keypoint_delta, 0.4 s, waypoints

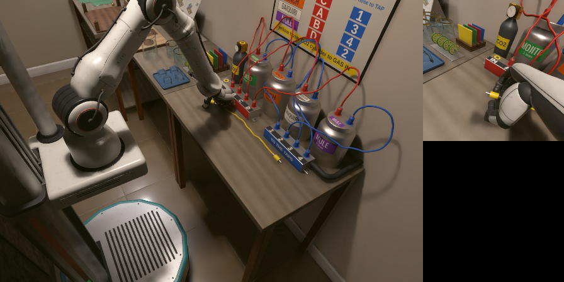R 20 868 1088, -25 94 23, 69 1 72, 13, tips 25 42 154, 25 90 156, 9 62 105, -14 57 94, -30 56 85. Base. Camera 866, 2 72 69, 100 -2 0

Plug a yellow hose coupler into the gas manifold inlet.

R507499496502501499493501495t499501500i500500501m500500500r500500500l500500499 B500500500
